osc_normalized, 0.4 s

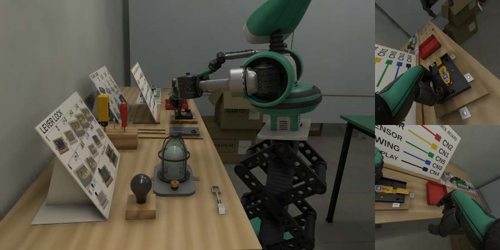R 537 -387 156, 1 0 -100, 100 -1 1, 34, tips 15 13 125, 15 80 126, 6 44 74, -10 40 66, -21 39 59. L 570 -147 50, 1 -4 -100, -52 85 -4, 4, tips 15 -34 124, 15 -62 125, 6 -45 62, -10 -43 56, -22 -41 51. Base. Camera -126 1263 488, 39 -87 -31, -90 -42 4

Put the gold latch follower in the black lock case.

[0.000, 0.000, 0.000, 0.000, 0.000, 0.000, 0.28, 0.000, 0.000, 0.000, 0.000, 0.000, 0.000, 0.000, 0.000, 0.000, 0.000, 0.000, 0.000, 0.000, 0.000, 0.000, 0.006, -0.002, -0.003, 0.000, 0.000, 0.000, 1.00, 0.000, 0.000, 0.000, 0.000, 0.000, 0.000, 0.000, 0.000, 0.000, 0.000, 0.000, 0.000, 0.000, 0.000, 0.000, 0.000, 0.000, 0.000]
